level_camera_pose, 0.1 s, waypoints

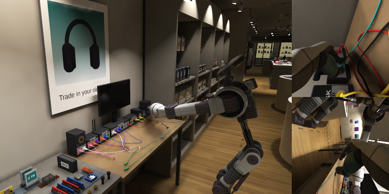R 580 696 2094, -75 66 -7, 0 -11 -99, 16, tips 21 33 153, 23 84 155, 9 54 92. L 10 781 2283, -58 67 46, -47 19 -86, 2, tips 22 -42 153, 25 -72 155, 9 -56 79. Base. Camera 835, 0 24 97, 100 -1 0
R645674773425566493500489401016t500500500i500500500m500500500 L503695821442567546453519414002t500500500i500500500m500500500 B500500500

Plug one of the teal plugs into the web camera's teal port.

R644674774425566492500488401016 L501695822440566545456519412000t505459481i506539479 B501500500
